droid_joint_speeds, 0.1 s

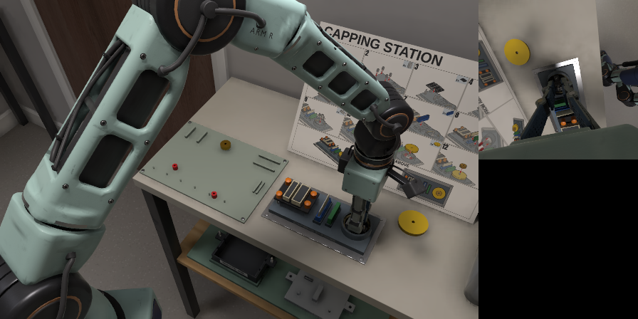R joints 47 44 -20 96 20 42 48, 278 -465 44, 0 -1 -100, -82 57 -1, 16. Torso joints 334. Base. Camera -205 -255 775, 67 1 -74, -5 -100 -6

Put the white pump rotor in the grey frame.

[0.00, 0.01, 0.00, 0.00, 0.00, -0.01, 0.00, 0.93, 0.000, 0.000, 0.000, 0.00]
